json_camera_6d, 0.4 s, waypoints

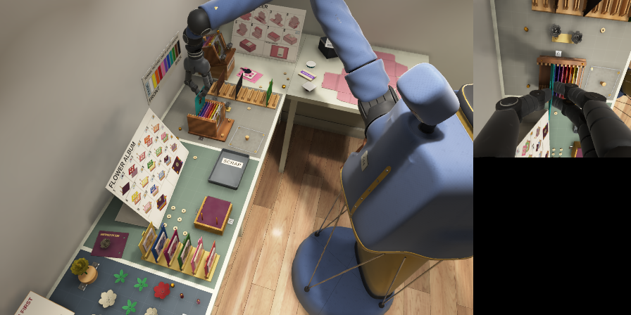R -162 -291 1502, 2 67 75, 96 20 -21, 0, tips 0 -10 175, 15 9 177, -15 8 177. Base. Camera 1204, 1 -62 -78
{"arm": {"position": [-0.162, -0.291, 1.502], "rotation": [0.288, -0.718, 0.634, 0.957, 0.202, -0.206], "gripper": 0.000, "thumb": [0.000, -0.010, 0.175], "index": [0.015, 0.009, 0.177], "middle": [-0.015, 0.008, 0.177]}, "base": [0.000, 0.000, 0.000]}

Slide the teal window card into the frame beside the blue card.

{"arm": {"position": [-0.165, -0.250, 1.541], "rotation": [0.288, -0.753, 0.592, 0.957, 0.204, -0.206], "gripper": 0.000, "thumb": [0.000, 0.005, 0.168], "index": [0.015, -0.002, 0.173], "middle": [-0.015, -0.004, 0.172]}, "base": [0.000, 0.000, 0.000]}
